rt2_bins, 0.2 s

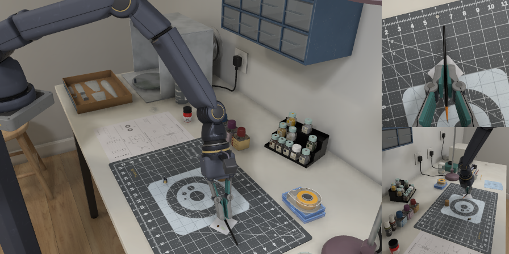R 652 -3 40, 26 -39 -88, -83 -56 0, 4. Camera 764 -584 614, -27 82 -51, 95 31 -1

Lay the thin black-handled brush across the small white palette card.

0 129 128 118 127 128 129 255
